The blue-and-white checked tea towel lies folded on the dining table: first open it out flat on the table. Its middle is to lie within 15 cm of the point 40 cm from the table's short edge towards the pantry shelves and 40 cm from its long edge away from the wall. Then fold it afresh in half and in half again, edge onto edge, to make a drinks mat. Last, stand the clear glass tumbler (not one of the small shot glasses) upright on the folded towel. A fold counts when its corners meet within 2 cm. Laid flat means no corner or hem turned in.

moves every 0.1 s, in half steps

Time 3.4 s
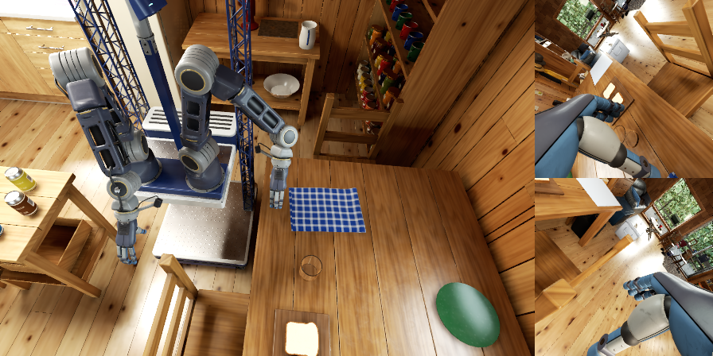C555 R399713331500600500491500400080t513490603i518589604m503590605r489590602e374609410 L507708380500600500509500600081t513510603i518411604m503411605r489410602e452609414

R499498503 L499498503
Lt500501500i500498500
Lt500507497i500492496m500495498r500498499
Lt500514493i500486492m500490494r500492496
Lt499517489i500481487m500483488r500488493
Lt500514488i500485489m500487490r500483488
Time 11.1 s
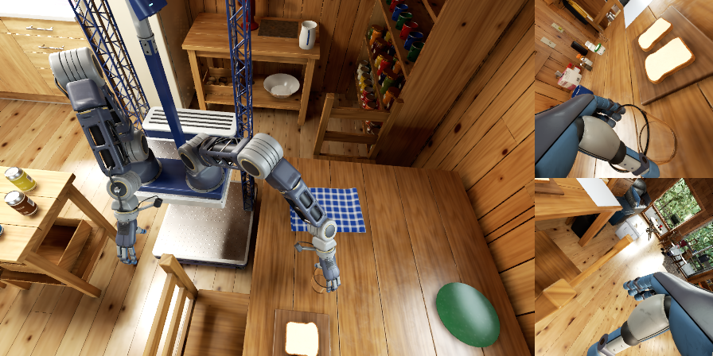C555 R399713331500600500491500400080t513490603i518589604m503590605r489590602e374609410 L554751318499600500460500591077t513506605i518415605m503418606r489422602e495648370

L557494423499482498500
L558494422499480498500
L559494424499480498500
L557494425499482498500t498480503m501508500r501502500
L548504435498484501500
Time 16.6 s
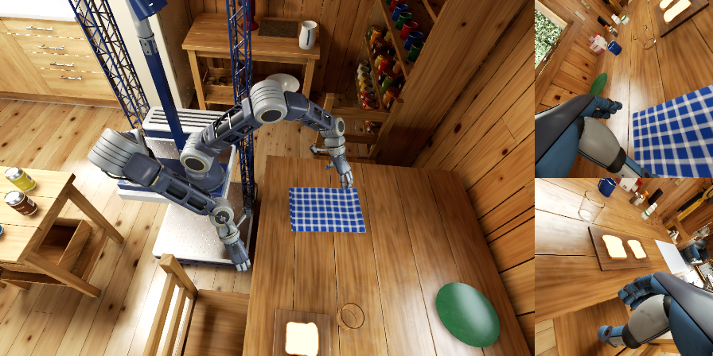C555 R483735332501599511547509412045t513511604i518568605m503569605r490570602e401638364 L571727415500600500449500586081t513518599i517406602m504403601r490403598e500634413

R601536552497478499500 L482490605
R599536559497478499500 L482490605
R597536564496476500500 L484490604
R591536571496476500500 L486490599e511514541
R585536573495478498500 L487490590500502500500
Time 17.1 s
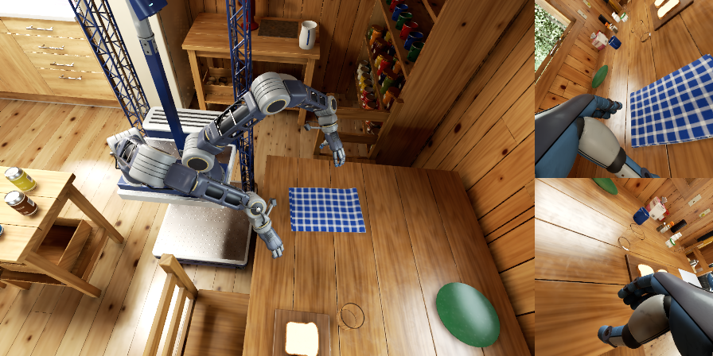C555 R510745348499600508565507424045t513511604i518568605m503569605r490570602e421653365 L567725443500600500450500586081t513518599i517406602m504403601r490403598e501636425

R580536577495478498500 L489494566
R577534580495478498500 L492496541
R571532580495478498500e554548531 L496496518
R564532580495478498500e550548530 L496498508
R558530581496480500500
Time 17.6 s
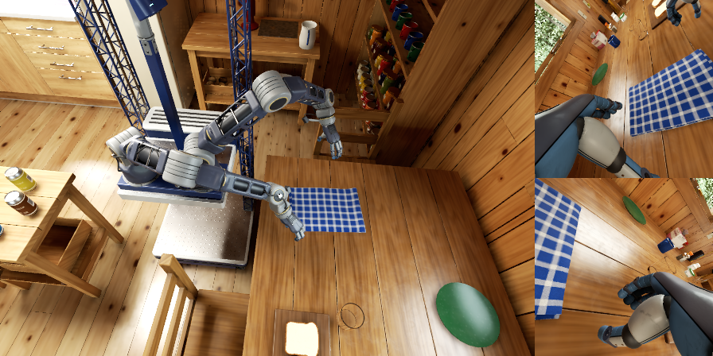C555 R530755369499600503579503439045t513511604i518568605m503569605r490570602e437666373 L566725450500600500450500587081t513518599i517406602m504403601r490403598e502637430

R552528581496480500500
R544526577497482497500
R538524571497482497500e530536529
R524514547e518530514
R507504519499496498500
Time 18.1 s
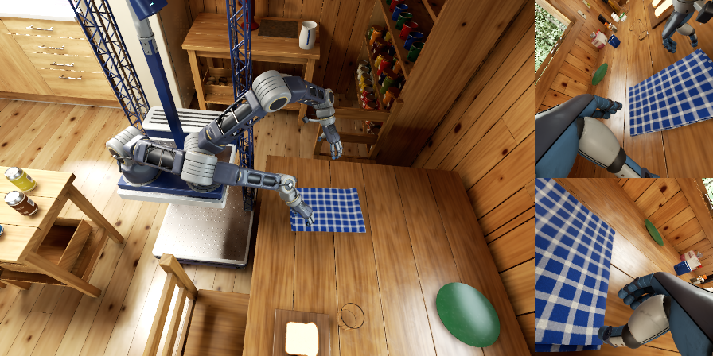C555 R540761385500600500586500450045t513511604i518568605m503569605r490570602e446675382 L566725450500600500450500587081t513518599i517406602m504403601r490403598e502637430

R499498503
hold
hold
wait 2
R498496501
hold
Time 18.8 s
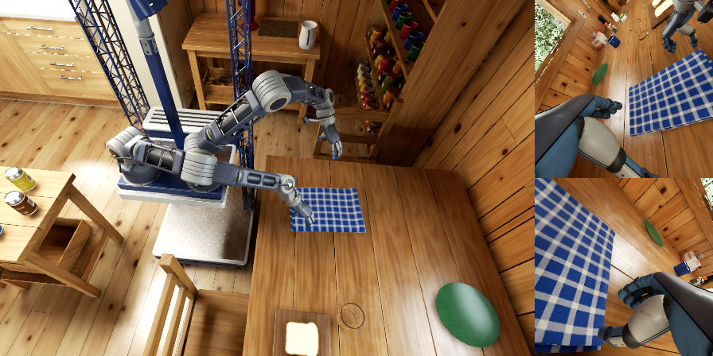C555 R540761385500600500587500450045t513511604i518568605m503569605r490570602e446675382 L566725450500600500450500587081t513518599i517406602m504403601r490403598e502637430

hold
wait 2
Re496516482
Re491528471
Re490536467
Re491536471 L498498501
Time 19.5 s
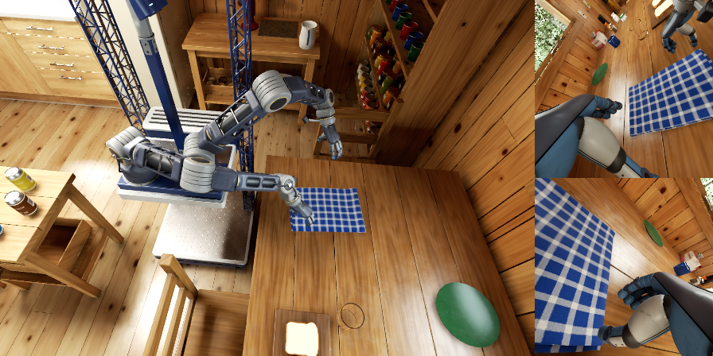C555 R540761385500600500587500450045t513511604i518568605m503569605r490570602e444680377 L566725450500600500450500587081t513518599i517406602m504403601r490403598e502637430

Re493536475
R498500505e494538479
R500518511e498538490
R504536522500498500500e512536508
R504546528e514538514
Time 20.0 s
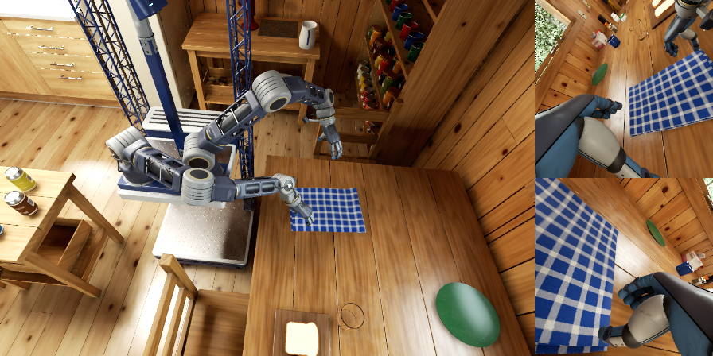C555 R540765387500600500587500450045t513511604i518568605m503569605r490570602e444690374 L566725450500600500450500587081t513518599i517406602m504403601r490403598e502637430

R504548528498498501500e511548513
R503540518e507550506
R502528510499498498500e501536502
R500522504e497526497
R498520501500500500500e500526500
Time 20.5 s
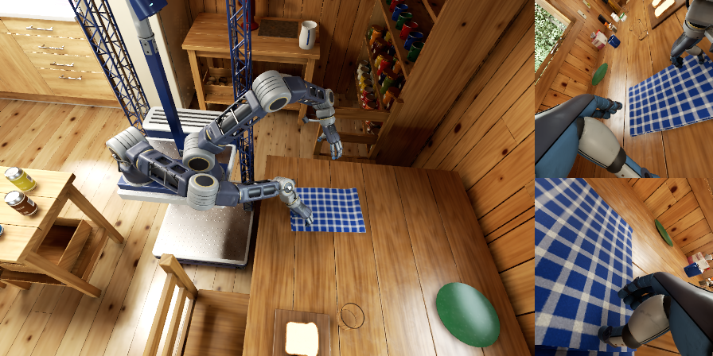C555 R541775391500600500588500452045t513511604i518568605m503569605r490570602e446700375 L566725450500600500450500587081t513518599i517406602m504403601r490403598e502637430

R498512501
R498502501
Rt499500500
hold
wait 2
R497502497
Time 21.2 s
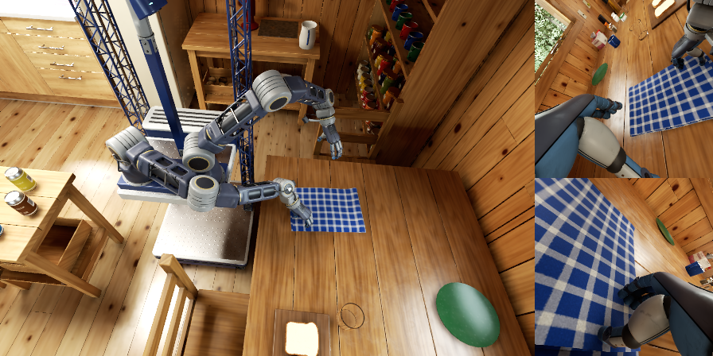C555 R541776391500600500588500452046t513510604i518568605m503569605r490570602e446702375 L566725450500600500450500587081t513518599i517406602m504403601r490403598e502637430

R491502482500496500500
R485502461500492500500
R481502445499488498500
R479502438499486498500t498500501
R478502436500486500500e467502457
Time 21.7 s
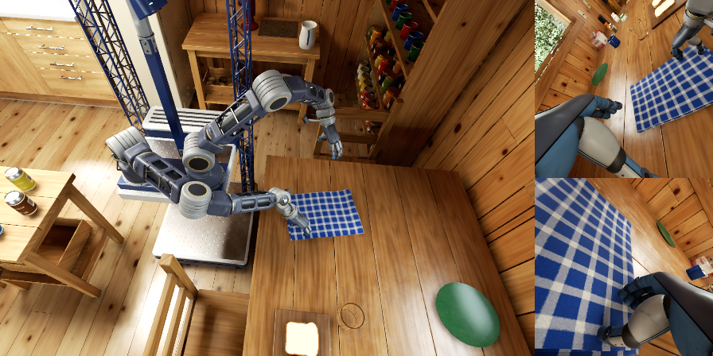C555 R538776379500600500592500460046t514510605i518568605m503569605r490570602e440701368 L566725450500600500450500587081t513518599i517406602m504403601r490403598e502637430

R478502436498486501500e468506461
R476502436498486501500e464502462
R475502434500486500500t497500500e465500464
R478502436500486500500t499502499i500498500m500499500r500494500e466504468
R479498438499486498500t499507499i500495500m500498500
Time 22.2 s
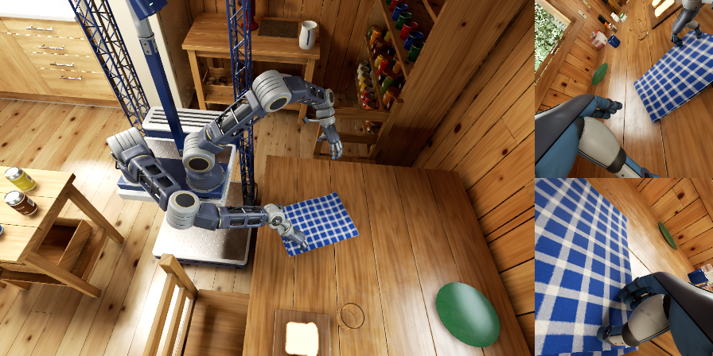C555 R532776363500600500596501472044t514511605i518568605m503568605r490567602e432702358 L566725450500600500450500587081t513518599i517406602m504403601r490403598e502637430

R484478451499490498500t500512499i500493500m500496500r500494500
R486456473t499508499m500496500r500496500
R484444519500504500500t499494500i500504500m500502500r500505500
R477448558500514500500e492452495
R470466586500522500500i500506500e501460504
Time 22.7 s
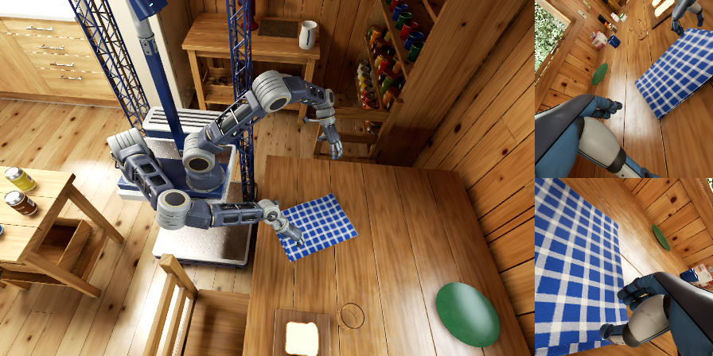C555 R527766366500600500595500468043t512512604i518567605m503568605r490568602e427694354 L566725450500600500450500587081t513518599i517406602m504403601r490403598e502637430

R466484596500526500500e511474511
R465492599500526500500
R467494594500526500500
R474494572500520500500
R482496549500514500500
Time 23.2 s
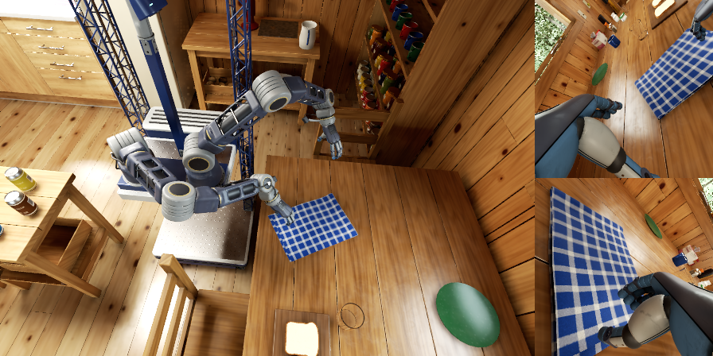C555 R520764388500600500586500449046t512510604i518569605m503569605r490569602e431688359 L566725450500600500450500587081t513518599i517406602m504403601r490403598e502637430

R490498525
R497498510
hold
hold
hold
R492514507500492500500
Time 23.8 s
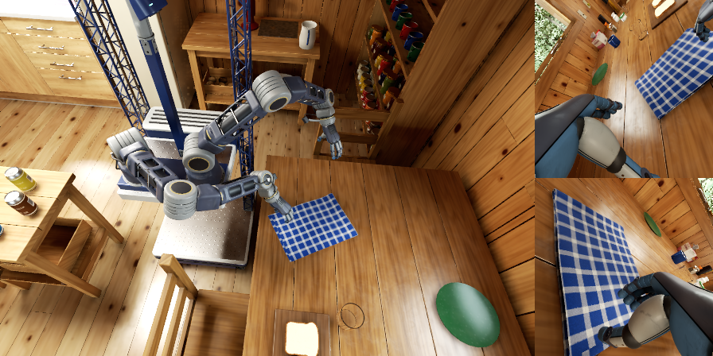C555 R519764390500600500585500448046t512510604i518569605m503569605r490569602e432688360 L566725450500600500450500587081t513518599i517406602m504403601r490403598e502637430

R485532512500482500500
R480540516500478500500e488526485
R482538515500478500500e488530485
R487530511500484500500e495522493
R493522505
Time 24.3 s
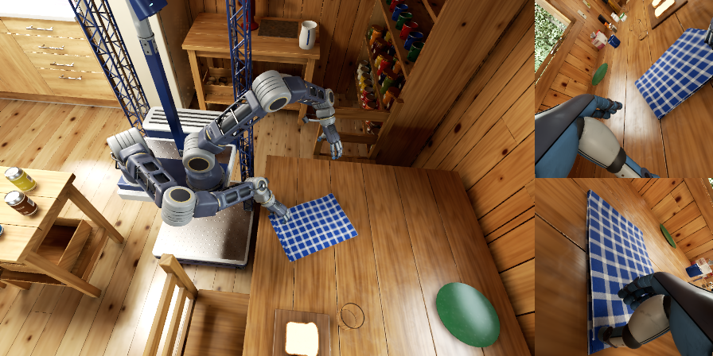C555 R515774393500600500593500463046t512510604i518569605m503569605r490569602e430693357 L566725450500600500450500587081t513518599i517406602m504403601r490403598e502637430

R497518503
R499514503
R499508503
hold
R498500501t501500500
hold
Rt501506500i500495500m500495500r500495500
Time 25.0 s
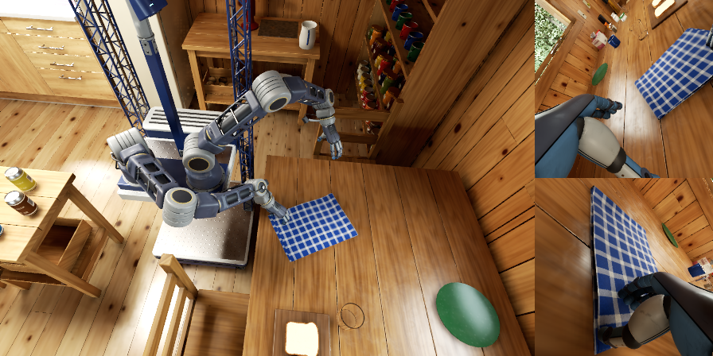C555 R515776393500600500593500463046t512510604i518569605m503568605r490569602e431695357 L566725450500600500450500587081t513518599i517406602m504403601r490403598e502637430

hold
Ri500495500r500495500
Rt500505500i500495500m500495500r500495500
Ri500495500r500494500
Rt500504500i500495500m500496500r500494500
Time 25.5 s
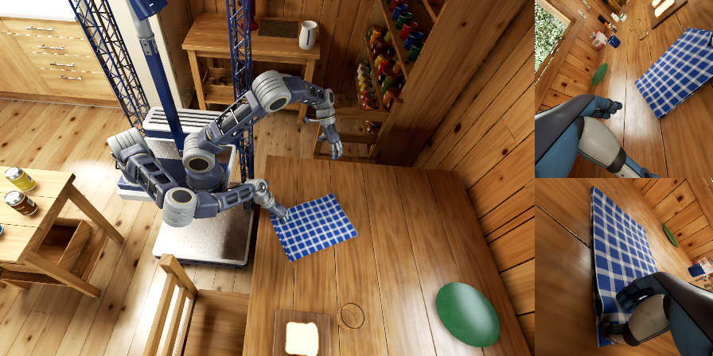C555 R515776393500600500593500463033t513515604i518561605m503561605r490560602e431695357 L566725450500600500450500587081t513518599i517406602m504403601r490403598e502637430

Rt500504500i500495500m500496500r500494500
Rt500505500i500495500m500496500r500494500
Rt500505500i500495500m500496500r500494500
Rt501500500i500495500m500496500r500494500
Rt500499500i500494500m500496500r500494500
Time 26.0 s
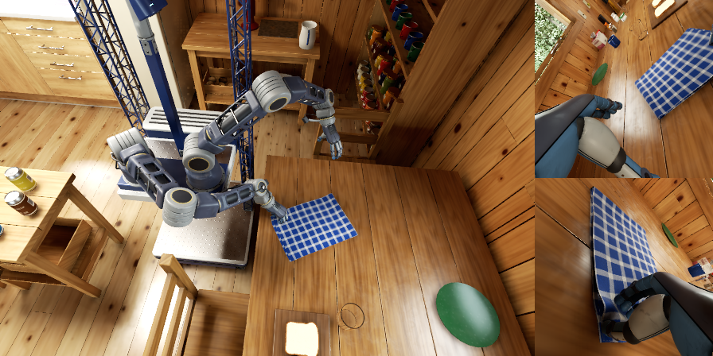C555 R515776393500600500593500463025t513518605i518555606m503555605r490551603e431695357 L566725450500600500450500587081t513518599i517406602m504403601r490403598e502637430

Ri500494500m500496500r500494500
Ri500493499m500496500r500494499
Ri500493499m500495500r500494499
Ri500493499m500495500r500494500
Rm500495500r500495500
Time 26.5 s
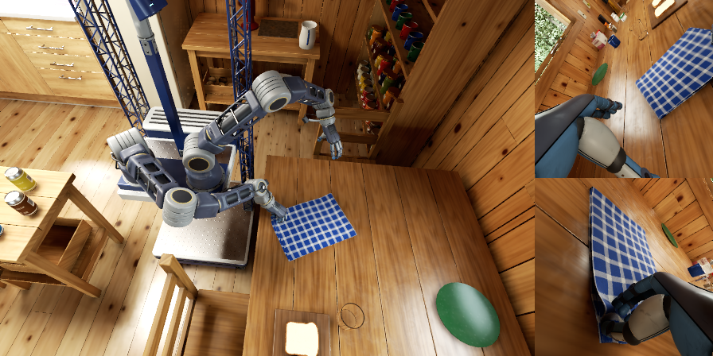C555 R515776393500600500593500463018t512517605i518547605m504548605r489542602e431695357 L566725450500600500450500587081t513518599i517406602m504403601r490403598e502637430

Ri500495500m500495500r500496500
Ri500495500m500495500
Ri500494499m500495500
Ri500493498m500495500r500499500
Rm500495500
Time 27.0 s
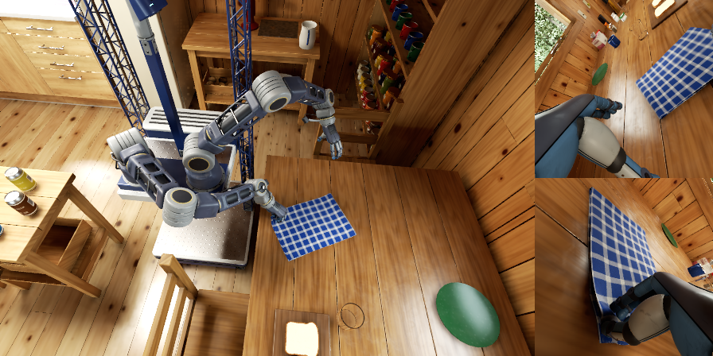C555 R515776393500600500593500463011t513517605i518540605m503542606r489538602e431695357 L566725450500600500450500587081t513518599i517406602m504403601r490403598e502637430

Rt501514498i499496499m500498499
Rt503532490i498488494m501493495
Rt505543480i497480488m501488493
Rt505540477i497478486m501488493
hold
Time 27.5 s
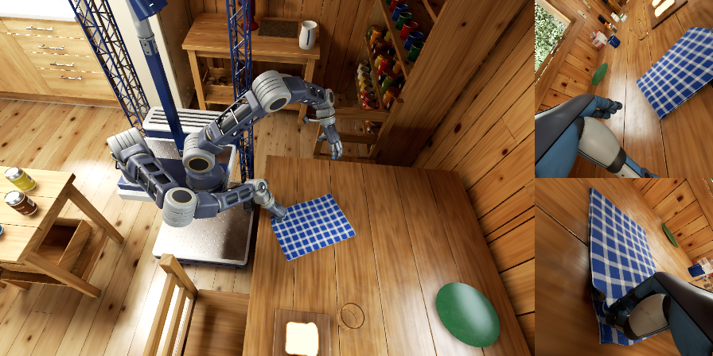C555 R515776393500600500593500463000t513528604i517539604m504538604r489538602e430695357 L566725450500600500450500587081t513518599i517406602m504403601r490403598e502637430

Rt505539477i496476485m501488493
Rt505539476m502487493
hold
Rt505540475
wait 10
R498498501
R502480499
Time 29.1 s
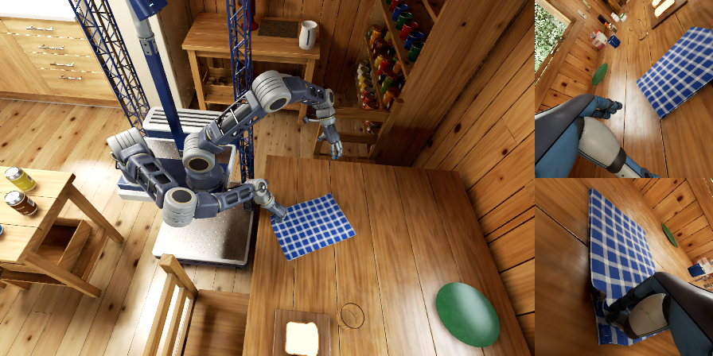C555 R515776393500600500593500463000t514529604i518539604m503538605r489538602e430695357 L566725450500600500450500587081t513518599i517406602m504403601r490403598e502637430

R506462498
R508448499
R508444499
R507448497
R506456498
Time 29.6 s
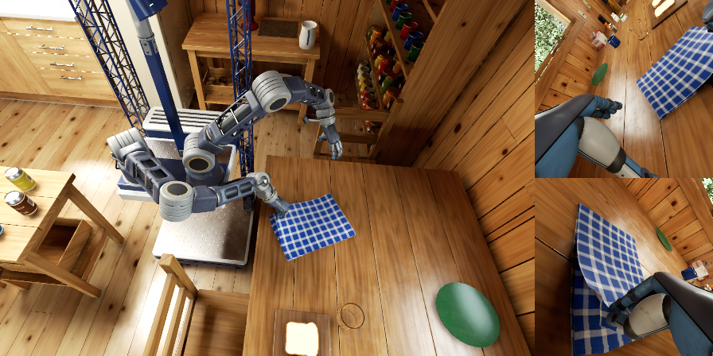C555 R518763392500600500593500463000t514529604i518539604m503538605r489538602e430687358 L566725450500600500450500587081t513518599i517406602m504403601r490403598e502637430

R504474499
hold
R499498503
hold
hold
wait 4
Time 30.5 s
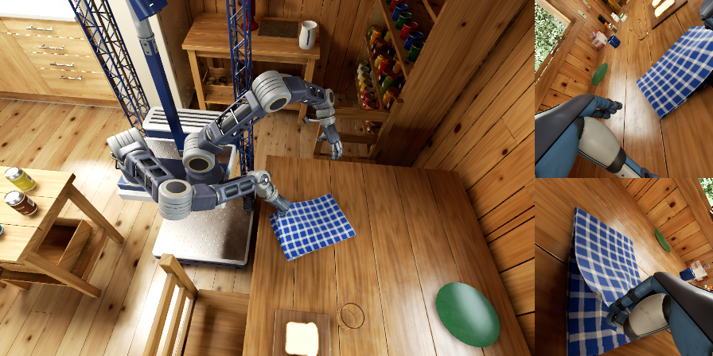C555 R518761392500600500593500463000t514529604i518539604m503538605r489538602e430685358 L566725450500600500450500587081t513518599i517406602m504403601r490403598e502637430

R501478497e494494496 Lt500489505i500516503m500512504r500512504
R504454492
R508426486 Lt500490504i500513502m500511503r500510503
R511408483 Lt500491502i500505500m500510501r500512501
R512396481500502500500e484446504 Lt500493501i500504500m500511500r500511500
